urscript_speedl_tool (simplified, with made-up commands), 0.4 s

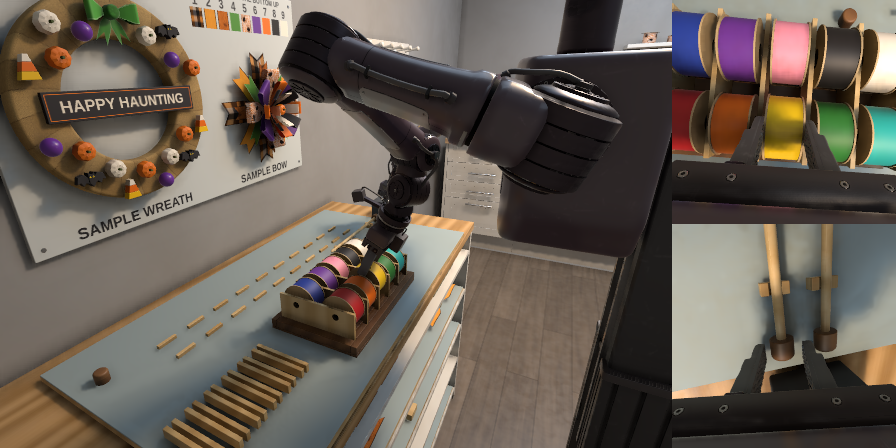R 176 482 1281, -20 97 12, -84 -23 48, 38. L 59 402 756, -36 91 21, 50 0 87, 40. Base. Camera 527, -1 37 93, 100 3 0

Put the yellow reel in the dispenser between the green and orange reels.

right: speedl(in_tool([0.001, -0.003, 0.017, 0.01, 0.00, 0.00]), a=5)
right: rq_move(255)
left: speedl(in_tool([-0.011, 0.001, 0.019, 0.00, -0.01, 0.02]), a=5)
left: rq_move(127)
set_base([0.000, 0.000, 0.000])
